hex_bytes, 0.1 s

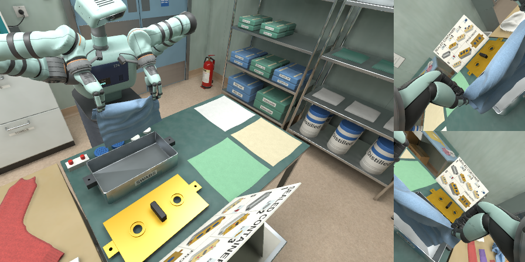R -284 393 556, 0 100 0, 65 0 -76, 0, tips 11 32 103, 18 41 105, 3 45 103. L -135 423 685, 1 100 0, -65 1 76, 0, tips 13 -32 105, 17 -42 105, 3 -40 106. Base. Camera 1517, 4 65 76, 100 -6 0

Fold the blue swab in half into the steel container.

778817809800800800FFF8008008008008008008008008008877E980F800800800FFF800800800800800800800800800800800800
